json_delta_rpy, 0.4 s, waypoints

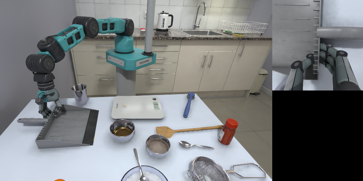R 666 266 30, 7 12 -99, 83 -56 -1, 0, tips 0 -5 121, 19 10 123, 0 9 123, -19 7 122. Camera 793 888 465, -63 -60 -50, -71 71 3

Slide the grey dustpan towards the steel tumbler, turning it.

{"arm": {"position": {"x": -0.6, "y": 0.6, "z": 14.1}, "rotation": {"roll": 0.0, "pitch": 0.0, "yaw": 0.1}, "grip": 0.03, "thumb": {"thumb_x": 0.0, "thumb_y": -2.3, "thumb_z": 0.3}, "index": {"index_x": 0.0, "index_y": 3.1, "index_z": 0.2}, "middle": {"middle_x": 0.0, "middle_y": 2.9, "middle_z": 0.1}, "ring": {"ring_x": 0.0, "ring_y": 2.8, "ring_z": -0.2}}}
